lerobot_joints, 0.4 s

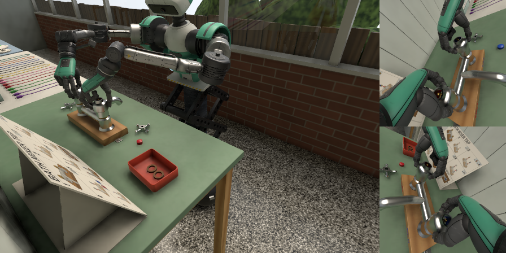R joints 109 40 -86 85 94 -63 1, 617 -89 985, -1 0 -100, 71 71 -1, 48, tips 16 14 125, 24 76 125, 6 77 125, -10 43 56, -22 42 51. L joints 100 39 -74 86 88 -67 2, 616 86 985, -1 -2 -100, -71 71 -1, 47, tips 16 -14 125, 23 -75 125, 6 -77 125, -10 -42 56, -22 -42 51. Torso joints 182. Base. Camera 943 839 1380, -61 -56 -56, -66 75 -4
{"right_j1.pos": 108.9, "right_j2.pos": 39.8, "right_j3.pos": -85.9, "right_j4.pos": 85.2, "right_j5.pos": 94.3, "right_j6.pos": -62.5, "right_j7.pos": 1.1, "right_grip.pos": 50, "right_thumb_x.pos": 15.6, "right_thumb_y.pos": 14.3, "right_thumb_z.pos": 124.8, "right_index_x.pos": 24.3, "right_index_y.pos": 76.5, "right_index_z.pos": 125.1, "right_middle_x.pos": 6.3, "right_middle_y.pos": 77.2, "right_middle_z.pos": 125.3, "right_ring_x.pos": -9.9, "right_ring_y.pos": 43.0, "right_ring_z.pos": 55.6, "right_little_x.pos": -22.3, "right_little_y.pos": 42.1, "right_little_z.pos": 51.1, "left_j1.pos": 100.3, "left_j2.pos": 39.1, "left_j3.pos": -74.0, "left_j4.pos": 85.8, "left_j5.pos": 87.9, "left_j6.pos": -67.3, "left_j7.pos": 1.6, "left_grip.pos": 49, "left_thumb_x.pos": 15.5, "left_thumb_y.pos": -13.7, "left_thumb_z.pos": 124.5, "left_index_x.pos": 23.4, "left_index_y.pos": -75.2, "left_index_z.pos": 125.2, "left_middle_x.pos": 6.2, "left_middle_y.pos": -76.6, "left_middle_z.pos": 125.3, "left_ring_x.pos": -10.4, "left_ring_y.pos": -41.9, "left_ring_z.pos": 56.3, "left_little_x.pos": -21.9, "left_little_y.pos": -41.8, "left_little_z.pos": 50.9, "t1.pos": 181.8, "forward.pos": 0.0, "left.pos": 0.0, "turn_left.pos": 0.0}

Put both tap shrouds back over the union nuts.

{"right_j1.pos": 109.0, "right_j2.pos": 39.5, "right_j3.pos": -86.7, "right_j4.pos": 85.9, "right_j5.pos": 92.7, "right_j6.pos": -62.8, "right_j7.pos": 1.9, "right_grip.pos": 34, "right_thumb_x.pos": 16.7, "right_thumb_y.pos": 27.2, "right_thumb_z.pos": 123.5, "right_index_x.pos": 23.6, "right_index_y.pos": 70.3, "right_index_z.pos": 124.3, "right_middle_x.pos": 6.0, "right_middle_y.pos": 70.9, "right_middle_z.pos": 123.2, "right_ring_x.pos": -9.9, "right_ring_y.pos": 43.1, "right_ring_z.pos": 55.3, "right_little_x.pos": -21.9, "right_little_y.pos": 42.2, "right_little_z.pos": 51.2, "left_j1.pos": 99.5, "left_j2.pos": 39.2, "left_j3.pos": -74.2, "left_j4.pos": 86.0, "left_j5.pos": 87.3, "left_j6.pos": -66.6, "left_j7.pos": 1.6, "left_grip.pos": 33, "left_thumb_x.pos": 15.4, "left_thumb_y.pos": -25.8, "left_thumb_z.pos": 122.9, "left_index_x.pos": 23.1, "left_index_y.pos": -70.3, "left_index_z.pos": 124.7, "left_middle_x.pos": 6.2, "left_middle_y.pos": -70.1, "left_middle_z.pos": 124.0, "left_ring_x.pos": -10.6, "left_ring_y.pos": -42.1, "left_ring_z.pos": 56.2, "left_little_x.pos": -21.5, "left_little_y.pos": -41.8, "left_little_z.pos": 50.8, "t1.pos": 181.8, "forward.pos": 0.0, "left.pos": 0.0, "turn_left.pos": 0.0}
